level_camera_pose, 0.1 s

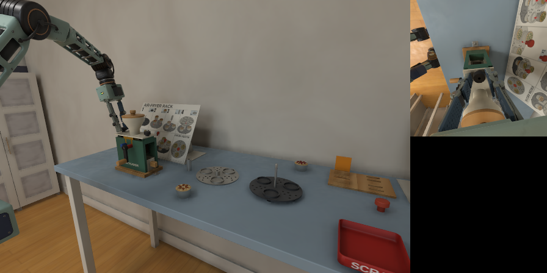R -377 180 935, 24 97 -8, 35 0 94, 34. Base. Camera 373, -1 25 97, 100 2 0
R406545484524597492535500594034 B500500500

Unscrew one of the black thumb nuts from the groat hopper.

R406545484516597481576500565034
